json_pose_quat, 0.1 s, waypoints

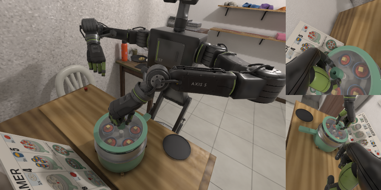R 414 -191 1067, 0 0 -100, 50 87 0, 27, tips 16 18 107, 16 76 108, 6 43 74, -10 40 66, -21 39 59. L 543 66 1010, 1 0 -100, -71 71 -1, 15, tips 16 -27 124, 16 -67 125, 6 -46 62, -10 -43 56, -22 -42 51. Base. Camera 772 302 1378, -67 -45 -59, -60 80 8
{"right": {"position": [0.414, -0.191, 1.067], "rotation": [0.001, -0.257, -0.967, -0.001], "gripper": 0.027, "thumb": [0.016, 0.018, 0.107], "index": [0.016, 0.076, 0.108], "middle": [0.006, 0.043, 0.074], "ring": [-0.010, 0.040, 0.066], "little": [-0.021, 0.039, 0.059]}, "left": {"position": [0.543, 0.066, 1.010], "rotation": [0.006, -0.383, 0.924, -0.003], "gripper": 0.015, "thumb": [0.016, -0.027, 0.124], "index": [0.016, -0.067, 0.125], "middle": [0.006, -0.046, 0.062], "ring": [-0.010, -0.043, 0.056], "little": [-0.022, -0.042, 0.051]}, "base": [0.000, 0.000, 0.000]}

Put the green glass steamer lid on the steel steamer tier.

{"right": {"position": [0.414, -0.190, 1.067], "thumb": [0.017, 0.018, 0.107], "index": [0.016, 0.076, 0.107], "middle": [0.006, 0.043, 0.072], "ring": [-0.010, 0.040, 0.065], "little": [-0.022, 0.039, 0.059]}, "left": {"position": [0.544, 0.066, 0.996], "rotation": [0.006, -0.377, 0.926, -0.004], "gripper": 0.000, "thumb": [0.017, -0.043, 0.119], "index": [0.018, -0.050, 0.120], "middle": [0.006, -0.045, 0.063], "little": [-0.022, -0.042, 0.052]}}
